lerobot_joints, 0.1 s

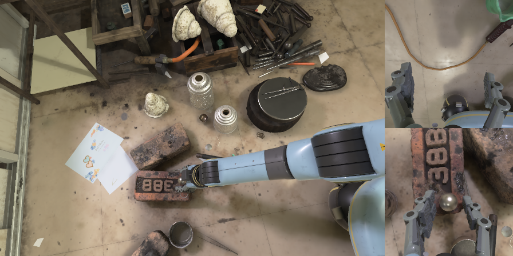R joints 53 9 26 5 -21 8, 653 -366 91, 50 -12 -86, -23 -97 0, 47. L joints 43 0 98 0 -115 0, 555 241 345, -3 0 -100, 0 -100 0, 104. Torso joints 8. Camera 548 -239 931, 4 -35 -94, -98 18 -11
{"right_j1.pos": 53.4, "right_j2.pos": 8.7, "right_j3.pos": 25.7, "right_j4.pos": 4.9, "right_j5.pos": -21.2, "right_j6.pos": 7.8, "right_grip.pos": 45, "left_j1.pos": 43.2, "left_j2.pos": -0.1, "left_j3.pos": 97.9, "left_j4.pos": -0.3, "left_j5.pos": -115.0, "left_j6.pos": -0.1, "left_grip.pos": 100, "t1.pos": 7.6}

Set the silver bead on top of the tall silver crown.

{"right_j1.pos": 53.2, "right_j2.pos": 8.8, "right_j3.pos": 26.1, "right_j4.pos": 4.9, "right_j5.pos": -21.3, "right_j6.pos": 7.8, "right_grip.pos": 45, "left_j1.pos": 43.2, "left_j2.pos": -0.1, "left_j3.pos": 97.9, "left_j4.pos": -0.3, "left_j5.pos": -115.0, "left_j6.pos": -0.1, "left_grip.pos": 100, "t1.pos": 7.6}
